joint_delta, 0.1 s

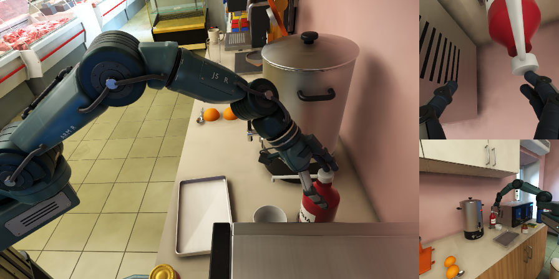R joints 62 -31 51 74 -43 28 -21, 539 -461 249, 29 -55 -78, 91 42 5, 80, tips 0 -47 122, 10 49 123, -10 46 123. Torso joints 885. Camera 178 -612 672, 44 64 -63, 76 -64 -13

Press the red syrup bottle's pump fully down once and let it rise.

R488509504490504524479497t500500500i500493502m500500500
